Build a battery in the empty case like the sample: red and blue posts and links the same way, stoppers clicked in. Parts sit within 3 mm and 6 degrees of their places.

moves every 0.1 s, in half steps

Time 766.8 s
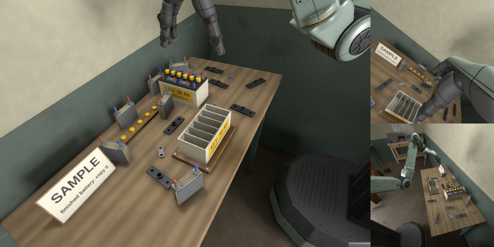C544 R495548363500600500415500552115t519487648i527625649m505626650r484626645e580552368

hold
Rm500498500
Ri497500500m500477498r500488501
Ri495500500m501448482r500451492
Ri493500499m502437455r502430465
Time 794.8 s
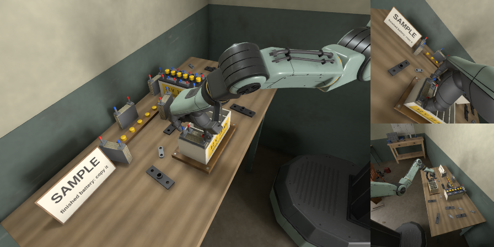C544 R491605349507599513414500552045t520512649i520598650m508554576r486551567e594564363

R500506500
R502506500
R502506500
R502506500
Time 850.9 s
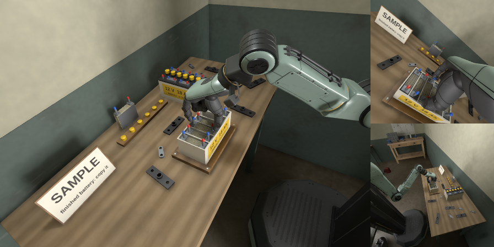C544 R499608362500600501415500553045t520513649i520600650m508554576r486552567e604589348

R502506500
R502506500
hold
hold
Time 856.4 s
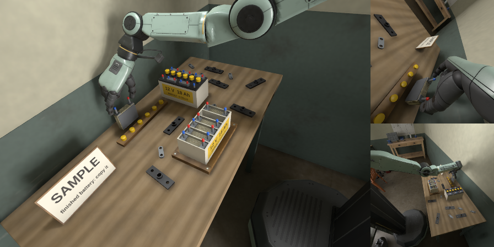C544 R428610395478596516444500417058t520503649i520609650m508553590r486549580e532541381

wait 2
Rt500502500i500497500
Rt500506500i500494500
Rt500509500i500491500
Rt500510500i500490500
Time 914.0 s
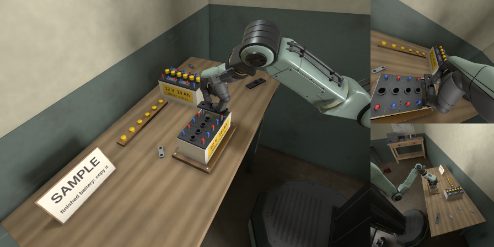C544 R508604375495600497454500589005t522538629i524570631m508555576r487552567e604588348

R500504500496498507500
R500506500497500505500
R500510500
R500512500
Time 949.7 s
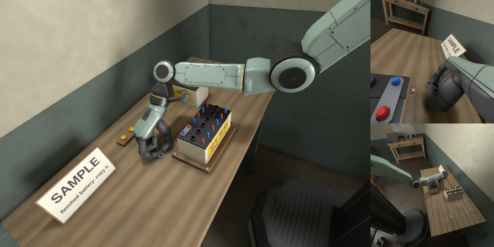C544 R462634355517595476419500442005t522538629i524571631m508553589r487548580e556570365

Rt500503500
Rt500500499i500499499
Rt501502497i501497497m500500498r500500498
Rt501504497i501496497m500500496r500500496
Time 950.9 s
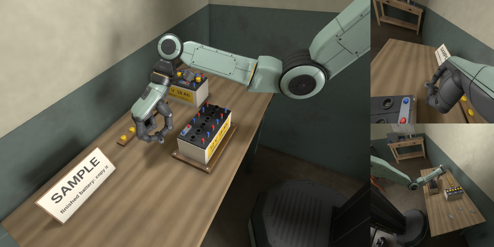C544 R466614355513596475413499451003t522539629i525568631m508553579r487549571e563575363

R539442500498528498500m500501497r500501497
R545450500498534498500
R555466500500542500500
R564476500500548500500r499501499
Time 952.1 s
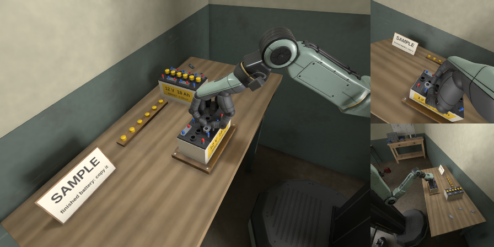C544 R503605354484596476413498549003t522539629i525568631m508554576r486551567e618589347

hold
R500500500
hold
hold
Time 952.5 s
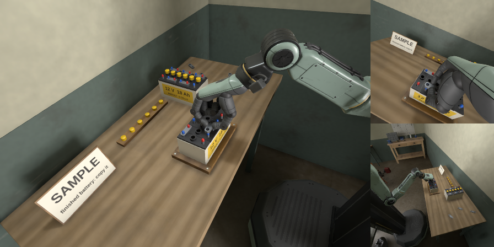C544 R504606354484596476413498550003t522539629i525568631m508554576r486551567e619589347

hold
R500502500498500498500
R500504500
R500504502499500496500
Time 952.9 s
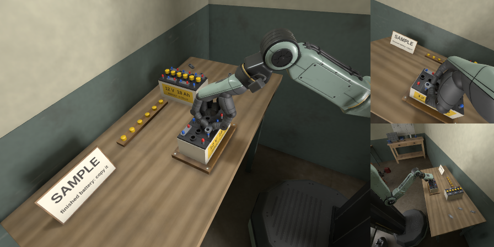C544 R504606354485596475413499550003t522539629i525568631m508554576r486551567e619589347

R502504502497498493500
R502504502
R500508500
R500510498
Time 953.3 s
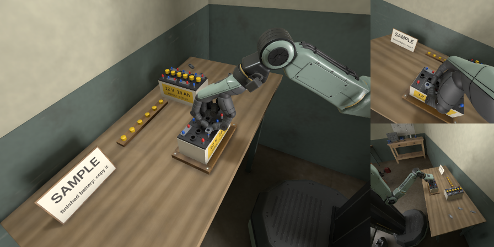C544 R504607355488596474413502549003t522539629i525568631m508554576r486551567e617589347

R500510498
R500512500
R502512500
R502510500
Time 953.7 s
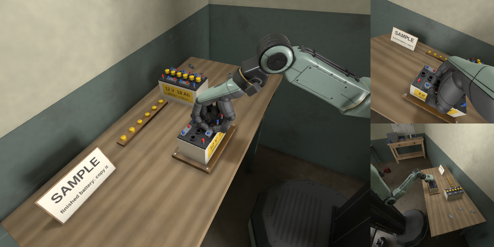C544 R504610354488596474413502549003t522539629i525568631m508554576r486551567e618589347

R500510500
R500512500
hold
hold
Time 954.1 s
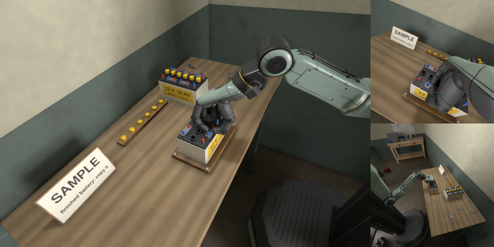C544 R504612354487596474413502549003t523539629i525568631m508554576r486551567e619589347

hold
R500502500498502500500t501505498i501495498
Rt500502499i500498499
Rt500499500i500501500
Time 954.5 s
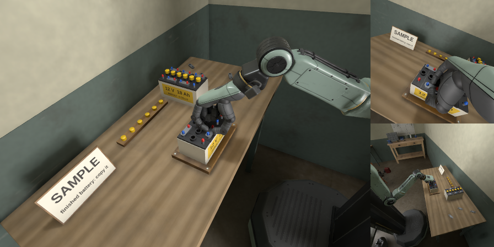C544 R504612354487595473413502550003t523538629i525568631m508554576r486551567e619589347

hold
Rt500498500i500502500
hold
Rt500496500i499504500
Rt500496500i499506500
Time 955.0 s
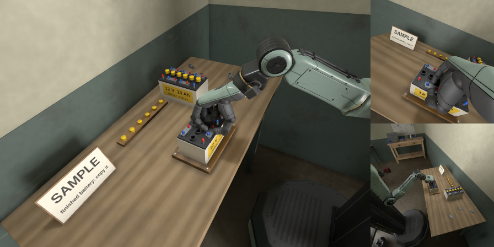C544 R504612354487596473413502550008t522535629i524571631m508554576r486551567e619589347

R500500500t500498500i499506500
R500490500t500499500i499507500m500499503r500499502
R500472500t500501500i499507500m500499507r500499506
R505460515500496500500i500502500m500498509r500499508
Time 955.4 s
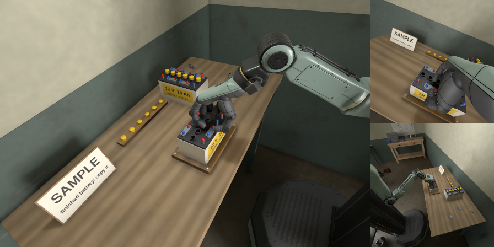C544 R504608355487596473413502550013t522534629i523580631m508552581r486550571e618589347

R513458542500494500500i500499500m500500507r501499507
R518468567500492500500m500500506r501499506
R523484581500488500500
R526496588500488500500i500499500m500500503r500499503
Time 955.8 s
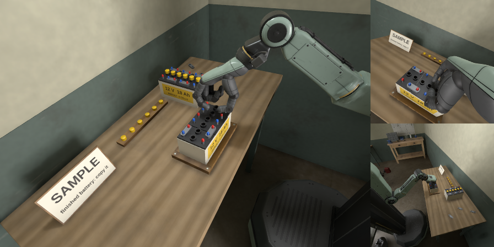C544 R509603370489595472410502543011t522535629i523578631m508552588r487549578e615589347

R527506592500488500500
R527512592502488500500
R528516596502488500500
R530522603502486500500
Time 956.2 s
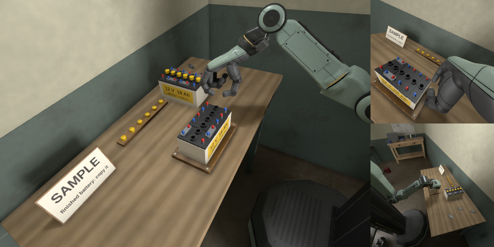C544 R515605391491595471406501534011t522535629i523577631m508552589r487548580e610589350

R531526609500484500500
R532528614500484498500
R532530614502486498500
R532532614502486500500
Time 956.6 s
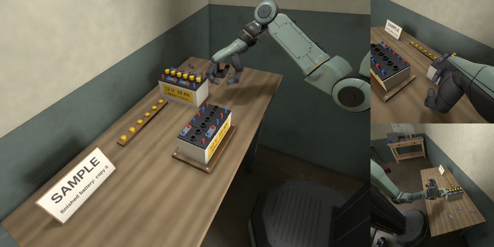C544 R523612415494595470403501522011t522535629i523577631m508552589r487548580e603587361

R535532612502484500500
R533534612502484498500
R531536609502486498500
R530534605502488500500
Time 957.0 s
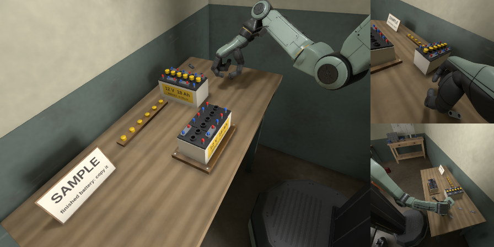C544 R530620440497595469401500511011t522535629i523577631m508552589r487548580e598583379

R529532599502488500500
R527530590504488501500
R523528581504488501500
R517522561502492498500
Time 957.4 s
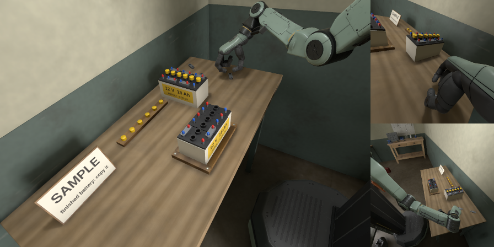C544 R536626459499595470400499501011t522535629i523577631m508552589r487548580e595574398

R512512539502496498500
R505506515
R502502502
hold
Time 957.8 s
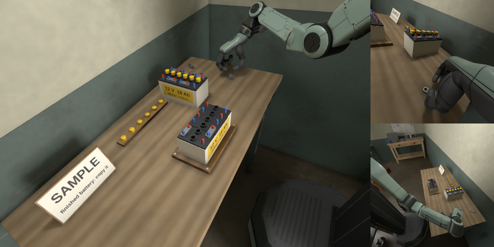C544 R537627462500596471400500500011t522535629i523577631m508552589r487548580e594571403

hold
R500500500
hold
hold
R500508500500498500500
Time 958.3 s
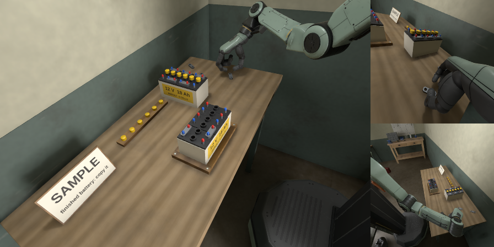C544 R537628462500596471400500500011t522535629i523577631m508552589r487548580e595571402

R500518500
R502524500
R502526500
R500522500
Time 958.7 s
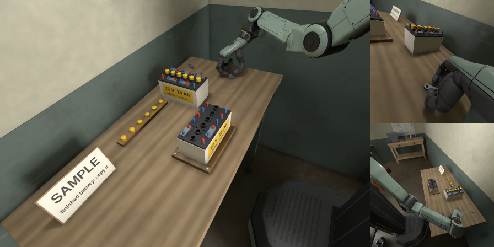C544 R537633462500596470400500499011t522535629i523577631m508552589r487548580e594571403

R500516498
hold
R500502500
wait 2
Rt500501500i500498500
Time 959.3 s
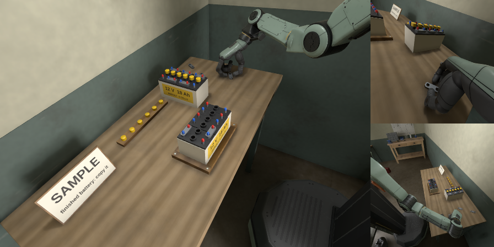C544 R537635462500596471400500500011t522535629i523577631m508552589r487548580e594571403

Rt500504500i501495500
Ri501495500
Rt500504500i501495500
Ri501495500
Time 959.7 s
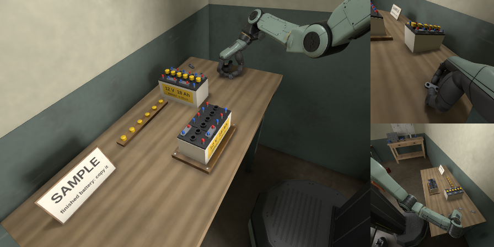C544 R537635462500596471400500500004t523539629i524571631m508552589r487548580e594571403

Ri500495500
Rt500502500i500495500
Rt500500499i500499499
Rt500503498i501497498m500500498r500500498
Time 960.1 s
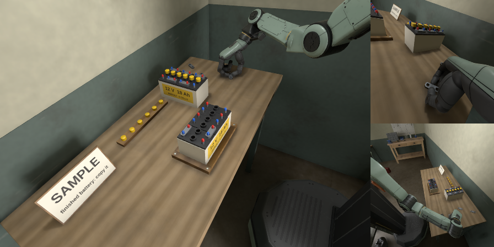C544 R537634462500596471400500500002t522539629i524569631m508552589r487548580e594571403

Rt500505497i501495497m500500496r500500496
R500496500i501495497
R500480498t501507497i501493497m500500496r500500496
R497462493m500500496r500500497
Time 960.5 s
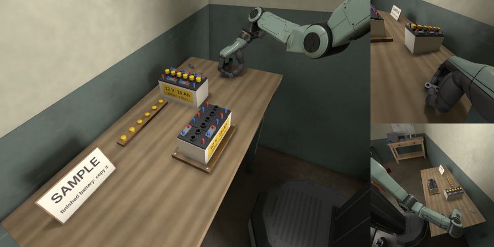C544 R537632462500596471400500500002t522539629i525569631m508552584r487548575e594571403

R489448475500504500500m500500496r500500497
R479442456498508500500m500500496r500501497
R472442441498512498500
R467448427498514498500m500500496r500501497
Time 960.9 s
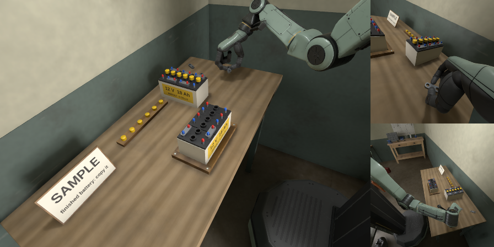C544 R532619452499596471400501507002t522539629i525568631m508552580r487549571e595576394

R461454416500514500500
R456456404498516502500m500501497r500501497
R452456395498520502500
R449460388498520500500
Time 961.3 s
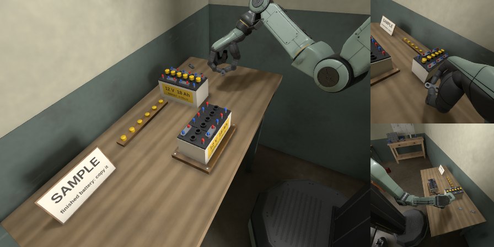C544 R522609431495596472402501520003t522539629i525568631m508553576r487550568e596583377

R449466386498520500500m500501499r500502499
R449470388498520500500
R449474388498520502500
R449478388500520502500
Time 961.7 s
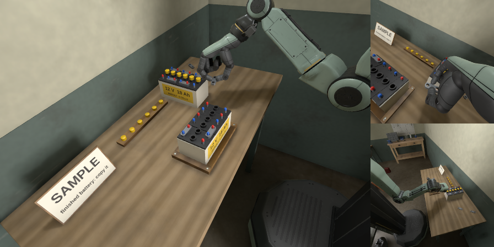C544 R511603406491596473407501535003t522539629i525568631m508554575r487552567e599587362

R452482393500520502500
R455488398498518502500
R456492402498518500500
R457500407498518500500
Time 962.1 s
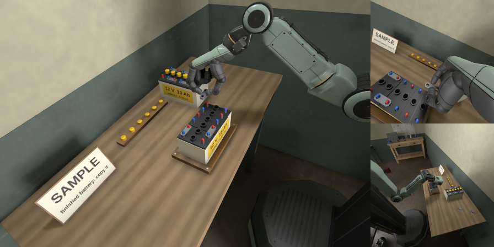C544 R501601384488596475413502549003t522539629i525568631m508554575r487552567e603588353

R457508408500516502500
R465518425500514502500
R480524453
R492522480498504502500
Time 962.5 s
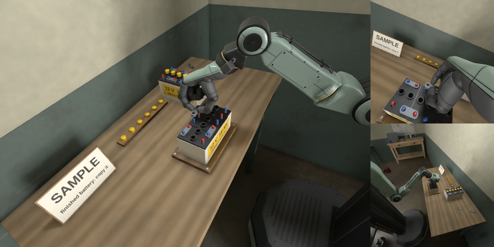C544 R494605370485596476417501556003t522539629i525568631m508554575r487552567e605589350

R497512495
hold
hold
hold
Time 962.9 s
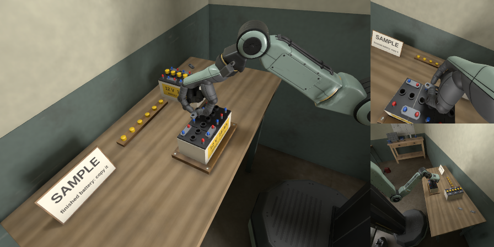C544 R494606369484596475417501556003t522539629i525568631m508554575r487552567e605589350

hold
R502500500
R502504500
R502506500498500500500
R502506498498502500500
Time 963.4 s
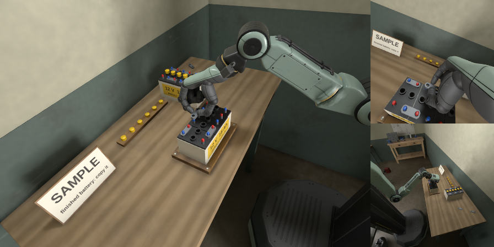C544 R494607369484595475417502556003t522539629i525568631m508554575r487552567e606589350

R500506498
R500508500
R500510500
R500510500
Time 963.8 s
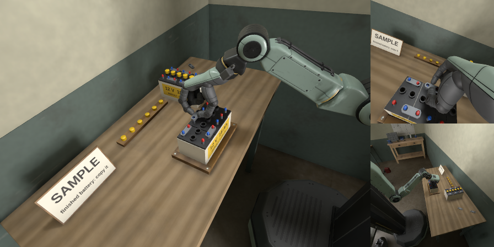C544 R494608369484595474418502557003t522539629i525568631m508554575r487552567e607589349

R500510500
R502512500
R500512500
R500512500
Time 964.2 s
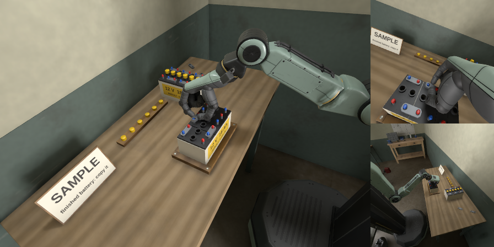C544 R494611369484595474418502557003t522539629i525568631m508554575r487552567e608589349

R500508500
R500504500
hold
hold
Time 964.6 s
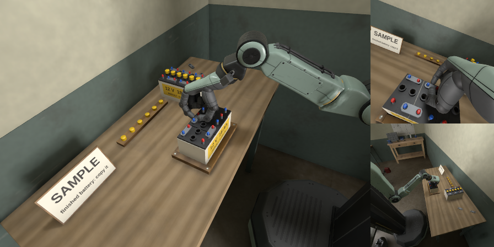C544 R494612369484595474418502557003t522539629i525568631m508554575r487552567e608589349

R500500500498500500500t501504499i501496498
Rt500501500i500499500
Rt500499500i500501500
hold
R500500500500500502500t500498500i500502500
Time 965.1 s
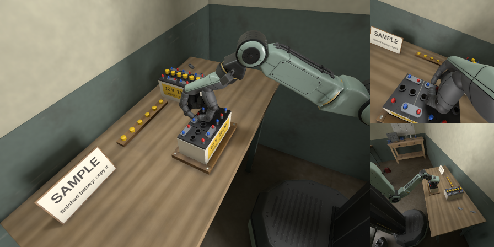C544 R494612369484595474418502557004t522538629i525569631m508554575r487552567e608589349

Rt500496500i499506500m500499505r500498504
Ri499506499m500498509r500497508
Rt500499500m500499510r500497509
R500496502i500502500m500500507r500499507
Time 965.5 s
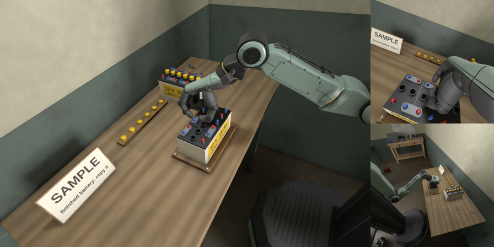C544 R494612369484595473418502557009t522535629i524575631m508552585r487549576e608589349

R501482504500498500500i500502500m500500505r500500505
R501468513500496498500r500500503
R504466540503490497500
R505470569505480497500m500500501
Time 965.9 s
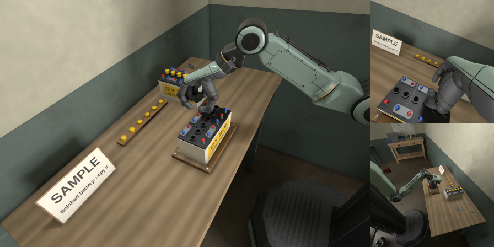C544 R495606373486595474416502554010t522536629i524577631m508552589r487549579e605588350

R507476596507472495500
R509480615509468496500
R509484625511464496500
R511490627513464497500
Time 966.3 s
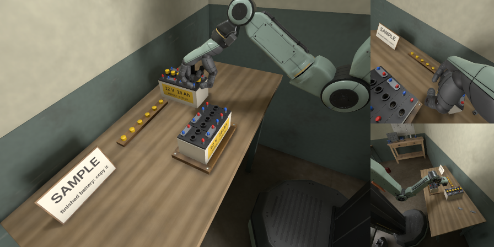C544 R497602401495597478404501529010t522536629i524577631m508552589r487549580e593586361

R510494629513464497500
R513498628513464499500
R513506628515462499500
R513512626515464499500
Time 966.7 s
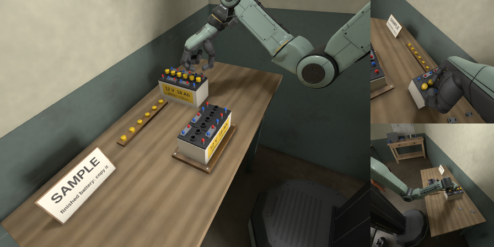C544 R500602430501599487400501501010t522536629i524577631m508552589r487549580e584579379

R512518620512466501500
R510524611512468503500
R509532598512472503500
R510540584510476502500
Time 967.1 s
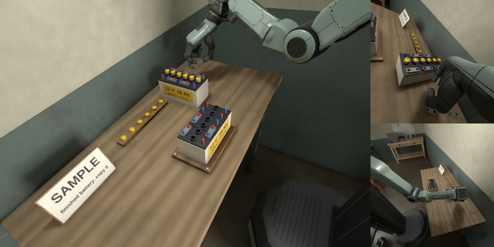C544 R503609453502600494403500478010t522536629i524577631m508552589r487549580e578569397

R510544574510478502500
R507552561508482502500
R504562548506486501500
R504564536506490501500
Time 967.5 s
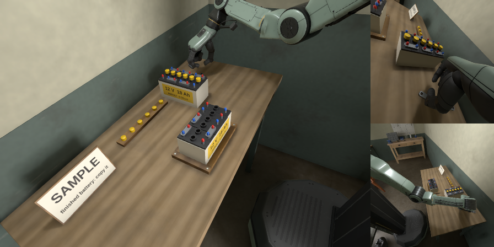C544 R504621466501600498406500465010t522536629i524577631m508552589r487549580e575560408

R502552519
R501538506
R500518500502500500500
R500506500
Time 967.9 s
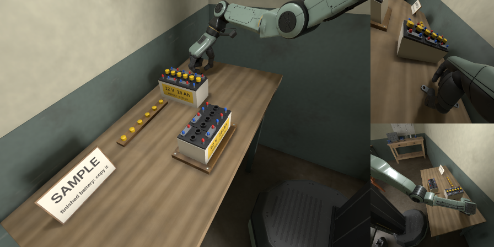C544 R505627468501600500407500464010t522536629i524577631m508552589r487549580e574557411

hold
hold
R500500498
hold
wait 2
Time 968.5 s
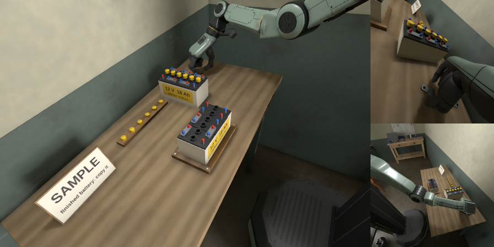C544 R505628468501600500407501464010t522536629i524577631m508552589r487549580e575557411

R500508500
R500518500500502502500
R502524498
R502524498
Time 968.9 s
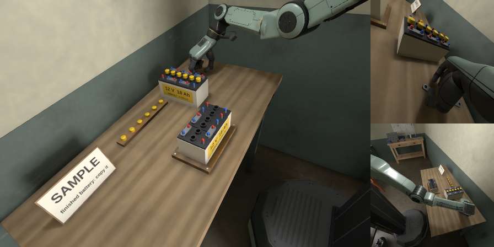C544 R505631468500600500406500465010t522536629i524577631m508552589r487549580e575557411

R500520498
R500514500
R500508500
hold
